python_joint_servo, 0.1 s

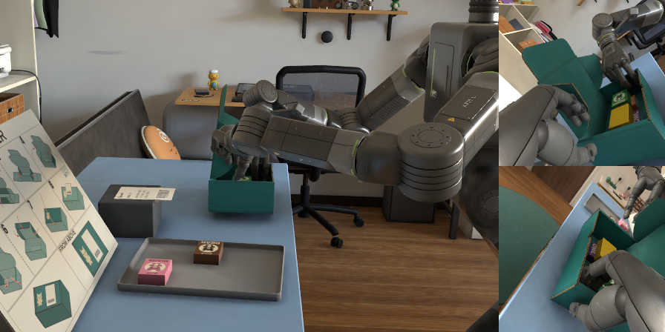R joints 39 24 -29 90 75 -87 -54, 466 -118 897, 2 14 -99, 3 99 14, 3, tips 15 34 124, 26 52 124, 4 53 123, -10 44 57, -22 42 51. L joints 57 50 -59 88 124 -46 -62, 516 110 986, 15 -47 -87, -27 83 -50, 31, tips 15 -24 124, 23 -69 126, 6 -70 125, -10 -40 66, -21 -39 60. Torso joints 325. Base. Camera 456 1342 1341, 2 -96 -27, -100 -3 3
right.servo_j([0.683, 0.422, -0.500, 1.565, 1.310, -1.515, -0.942])
right.gripper.move(0.003)
right.move_thumb(0.015, 0.034, 0.124)
right.move_index(0.026, 0.052, 0.124)
right.move_middle(0.004, 0.053, 0.123)
right.move_ring(-0.010, 0.044, 0.057)
right.move_little(-0.022, 0.042, 0.051)
left.servo_j([0.987, 0.867, -1.024, 1.544, 2.163, -0.808, -1.087])
left.gripper.move(0.031)
left.move_thumb(0.015, -0.024, 0.124)
left.move_index(0.023, -0.069, 0.126)
left.move_middle(0.006, -0.070, 0.125)
left.move_ring(-0.010, -0.040, 0.066)
left.move_little(-0.021, -0.039, 0.060)
torso.move(0.325)
base.move(0.000, 0.000, 0.000)

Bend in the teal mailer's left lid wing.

right.servo_j([0.670, 0.418, -0.505, 1.549, 1.308, -1.509, -0.953])
right.gripper.move(0.000)
right.move_thumb(0.020, 0.066, 0.108)
right.move_index(0.020, 0.038, 0.118)
right.move_middle(0.005, 0.043, 0.117)
right.move_little(-0.022, 0.041, 0.052)
left.servo_j([0.989, 0.865, -1.023, 1.542, 2.163, -0.810, -1.087])
left.gripper.move(0.032)
left.move_index(0.024, -0.071, 0.126)
left.move_middle(0.006, -0.070, 0.126)
